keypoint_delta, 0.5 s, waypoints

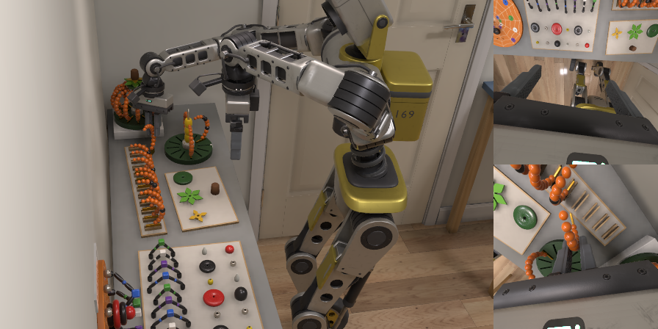R -228 1048 1558, -1 99 -15, -94 4 34, 14. L 13 752 1106, 0 100 0, -2 0 100, 110. Base. Camera 1160, 3 60 80, 100 -5 0

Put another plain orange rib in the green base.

R503504533507501528535499488 L500500500 B500500500
